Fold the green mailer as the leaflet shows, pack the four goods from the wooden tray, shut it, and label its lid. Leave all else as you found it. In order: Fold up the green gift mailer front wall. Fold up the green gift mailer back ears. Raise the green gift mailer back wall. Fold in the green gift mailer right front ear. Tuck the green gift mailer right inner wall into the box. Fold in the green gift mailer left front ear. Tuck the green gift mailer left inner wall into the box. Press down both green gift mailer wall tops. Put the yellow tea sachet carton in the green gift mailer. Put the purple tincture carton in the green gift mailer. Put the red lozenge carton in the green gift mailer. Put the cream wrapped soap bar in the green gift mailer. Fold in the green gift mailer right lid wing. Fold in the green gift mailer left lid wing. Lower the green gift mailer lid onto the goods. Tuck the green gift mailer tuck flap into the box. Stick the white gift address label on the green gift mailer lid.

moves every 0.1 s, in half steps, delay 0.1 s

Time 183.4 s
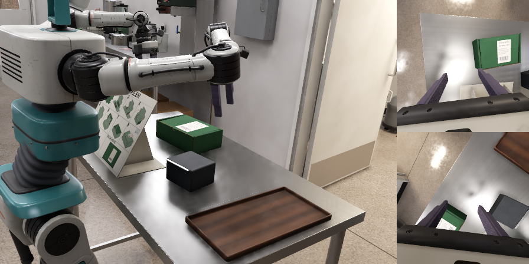C520 R528588562517597516456523413090e516534477 L452588645517598492567483428090e367527634

hold
hold
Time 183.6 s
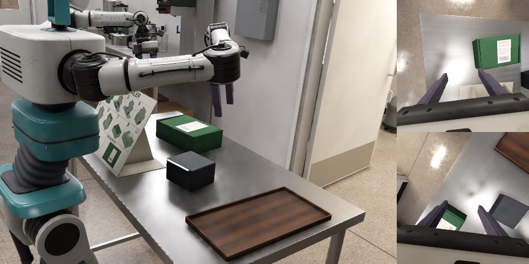C520 R528588562517597516456523413090e516534477 L452588645517598492567483428090e367527634

done
